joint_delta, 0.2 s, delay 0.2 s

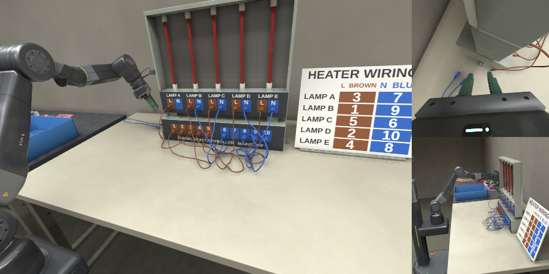R joints -7 47 48 -23 76 71, 748 -64 146, 20 -36 -91, -87 -49 1, 32. Torso joints 322. Base. Camera -26 -640 430, 82 35 -45, 35 -93 -9

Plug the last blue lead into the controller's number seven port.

R457675244483698759500 B500500500
